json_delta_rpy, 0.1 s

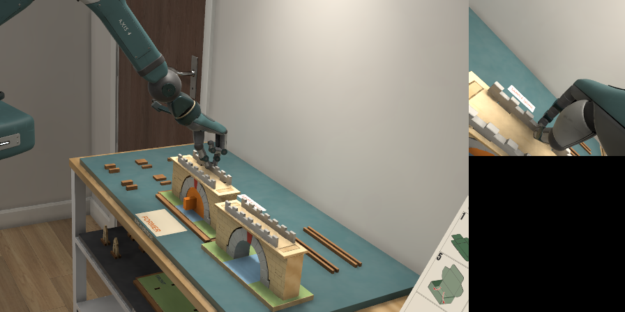R 312 566 156, 12 3 -99, 30 95 7, 0, tips 15 38 124, 17 55 125, 7 44 66. Base. Camera 1391 -481 732, -65 68 -35, 70 71 7

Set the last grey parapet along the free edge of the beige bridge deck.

{"arm": {"position": {"x": 0.1, "y": 0.2, "z": -0.9}}}
